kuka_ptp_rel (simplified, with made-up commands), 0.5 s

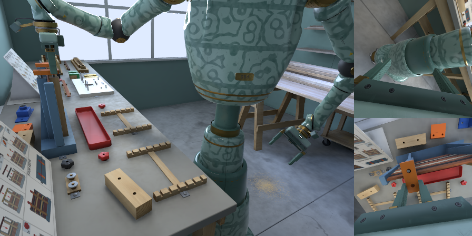R joints -45 39 73 104 114 -139 77, 80 -650 1097, 0 -1 -100, -87 -49 0, 29. L joints 1 45 -111 57 -112 -62 38, -7 276 739, 30 -72 -62, -45 -68 58, 110. Torso joints 501. Base. Camera 847 -232 1258, -92 2 -39, 1 100 4

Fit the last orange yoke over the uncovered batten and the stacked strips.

R: PTP_REL {A1 1.90, A2 -1.05, A3 -1.38, A4 -0.67, A5 -2.72, A6 0.84, A7 -1.84}
R: GRIP(18.8)
